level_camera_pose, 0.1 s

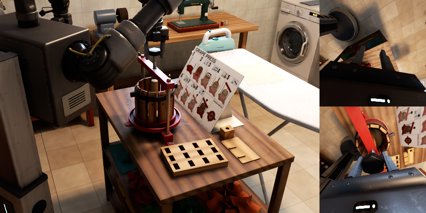R -18 530 1352, 0 100 0, 97 0 24, 55. L -445 535 1537, 0 100 0, 28 0 96, 44. Base. Camera 1681, 0 50 87, 100 -1 0
R496633588500600500597500524055 L389634634500600500528500596044 B500500500

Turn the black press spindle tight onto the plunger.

R495633587500600500595500469045 L389633634
